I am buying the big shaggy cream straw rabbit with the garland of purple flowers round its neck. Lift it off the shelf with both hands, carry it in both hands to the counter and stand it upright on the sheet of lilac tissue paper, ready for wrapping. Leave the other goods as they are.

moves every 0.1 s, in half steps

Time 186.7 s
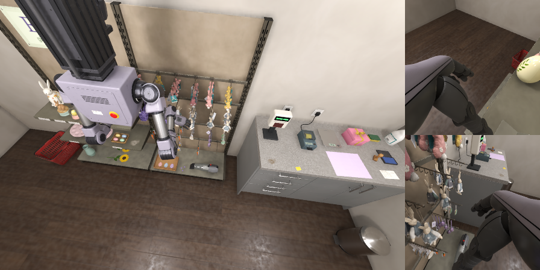C553 R473750469506590543598502482096t515488623i526605624m505606625r484606622l460602603e459707372 L303752482477585547559474576096t515512623i526395624m505394625r484394622l460398603e340715400

hold
B499502500
B495507500
B491515500
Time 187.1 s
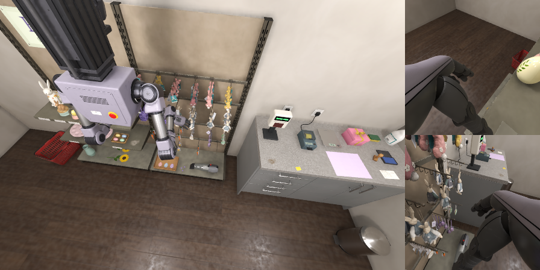C553 R472750469506590543598502482096t515488623i526605624m505606625r484606622l460602603e458707371 L302752481477585547559474576096t515512623i526395624m505394625r484394622l460398603e339715399

B486523500
B481529500
B477536500
B474542500
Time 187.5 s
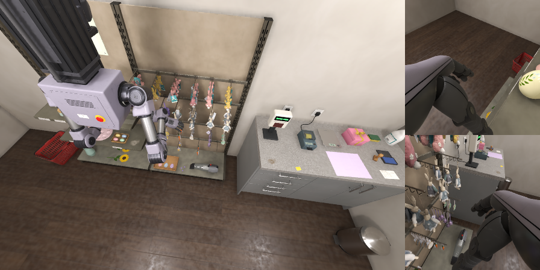C553 R456750461506590543598502482096t515488623i526605624m505606625r484606622l460602603e445707365 L286752474477585547559474577096t515512623i526395624m505394625r484394622l460398603e325715393

B471546499
B469550499
B466554500
B464556500
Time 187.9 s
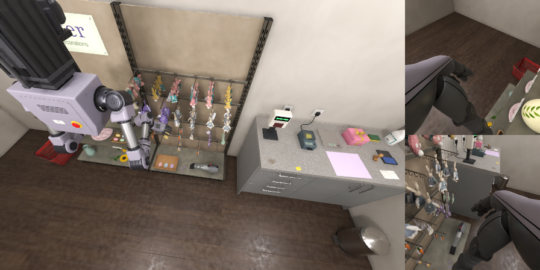C553 R432750451506590543598502482096t515488623i526605624m505606625r484606622l460602603e422707354 L262752463477585547559474576096t515512623i526395624m505394625r484394622l460398603e302715383

B462559500
B463560499
B463559499
B464558500
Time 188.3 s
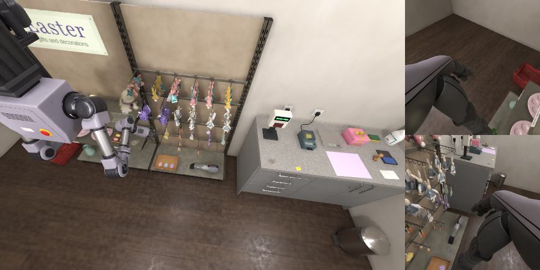C553 R405750438506590543598502481096t515488623i526605624m505606625r484606622l460602603e394707341 L235752451477585547559474576096t515512623i526395624m505394625r484394622l460398603e274715370

B465556500
B467553500
B469549500
B473543500
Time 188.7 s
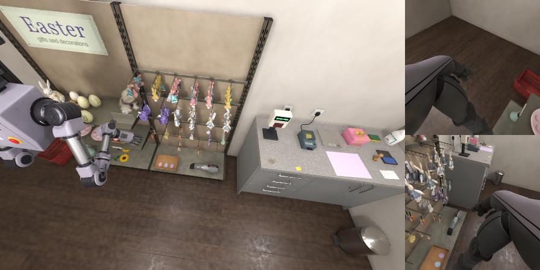C553 R380750427506590543598502481096t515488623i526605624m505606625r484606622l460602603e369707330 L210752439477585547559474576096t515512623i526395624m505394625r484394622l460398603e249715359

B476537499
B480531499
B484525500
B489518500
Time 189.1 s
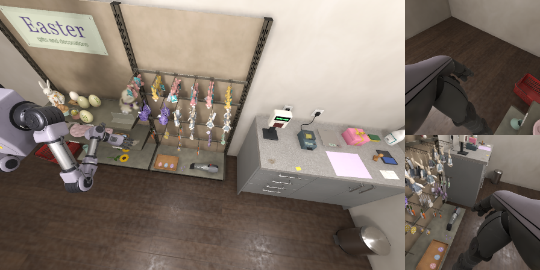C553 R366750420506590543598502481096t515488623i526605624m505606625r484606622l460602603e353707323 L196751433477585547559474576096t515512623i526395624m505394625r484394622l460398603e234715352

B494511500
hold
hold
hold
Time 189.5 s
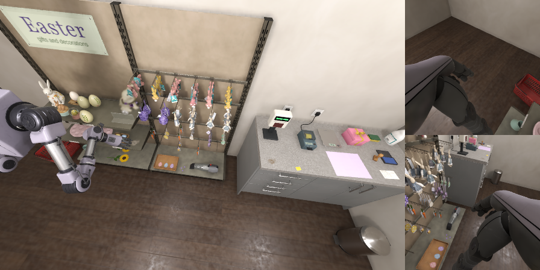C553 R365750420506590543598502481096t515488623i526605624m505606625r484606622l460602603e350707322 L195752433478585547559474576096t515512623i526395624m505394625r484394622l460398603e231715351

hold
hold
hold
hold
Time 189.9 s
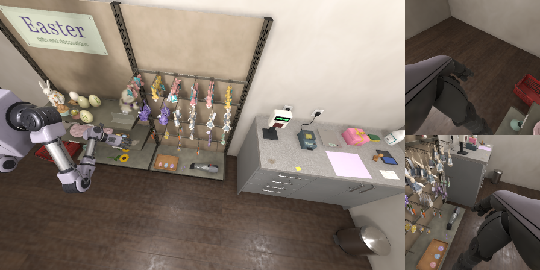C553 R365750420506590543598502481096t515488623i526605624m505606625r484606622l460602603e350707322 L195752433477585547559474576096t515512623i526395624m505394625r484394622l460398603e231715351

R503496506504500498500
R510490521513502495500
R518480538521504492500
R524470555531506489500
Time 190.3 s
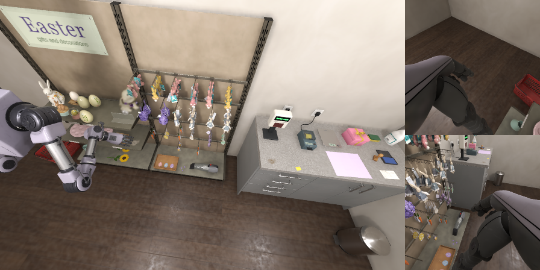C553 R368746426510584553598501480096t515488623i526605624m505606625r484606622l460602603e350708323 L195752433477585547559474576096t515512623i526395624m505394625r484394622l460398603e231715351

R531456568544506487500
R531440580552504486500
R532424590560502484500
R529406598570498484500
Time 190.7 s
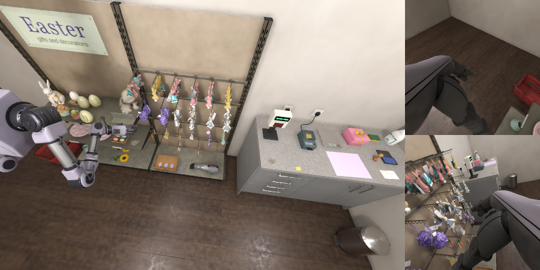C553 R375731445520554581597499477096t515488623i526605624m505606625r484606622l460602603e351711329 L195752433477585547559474576096t515512623i526395624m505394625r484394622l460398603e231715351

R521390599574492482500
R510378596576486482500
R496368590580476485500
R479362584578466484500
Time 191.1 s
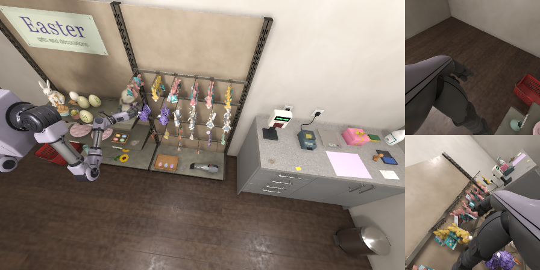C553 R376702466510499599599496490096t515488623i526605624m505606625r484606622l460602603e351715340 L195752433477585547559474576096t515512623i526395624m505394625r484394622l460398603e231715351

R464366572572460484500
R446368567566450483500
R433388557552442484500
R424404550540436484500
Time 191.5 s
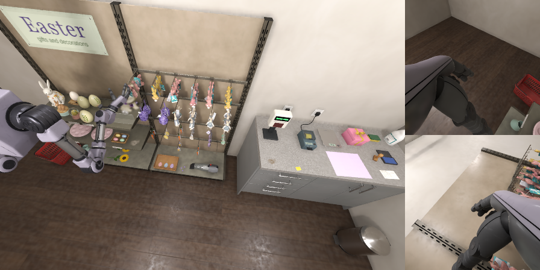C553 R362673480470458585595481524096t515488623i526605624m505606625r484606622l460602603e351718353 L195752432477585547559474576096t515512623i526395624m505394625r484394622l460398603e231715351

R420422548526434483500
R421442544512436483500e499504568
R427464542498438484500
R435484543484444484500
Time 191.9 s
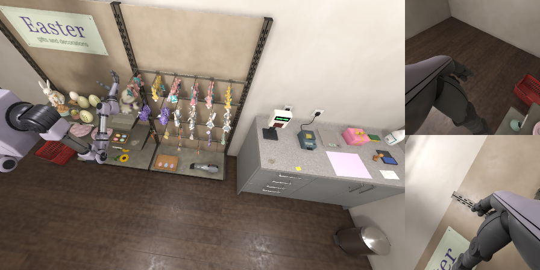C553 R344662489430459558571469563096t515488623i526605624m505606625r484606622l460602603e351719368 L195752432477585547559474576096t515512623i526395624m505394625r484394622l460398603e231715351

R447498542473452485500
R459510542463462488500
R475518542459472489500
R487520541455480491500
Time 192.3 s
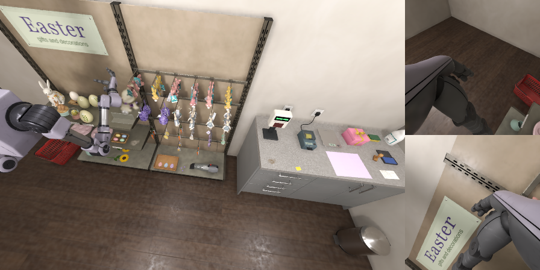C553 R336665498413479545549485586096t515488623i526605624m505606625r484606622l460602603e351718381 L195752433477585547559474576096t515512623i526395624m505394625r484394622l460398603e231715351

R496522536456488495500
R505522531458496497500
R511520525462500498500
R514516522468502498500
